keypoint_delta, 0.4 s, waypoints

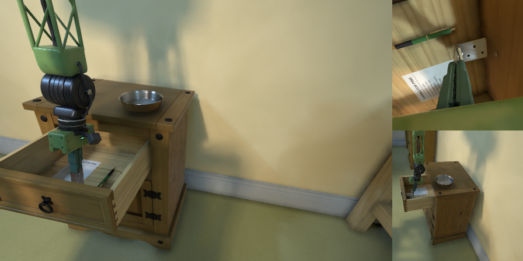R -318 404 429, -3 98 -20, -16 -20 -97, 1. Base. Camera 944, 4 48 88, 100 -8 0

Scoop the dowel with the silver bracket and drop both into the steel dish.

R509434514499499493500501502 B500500500
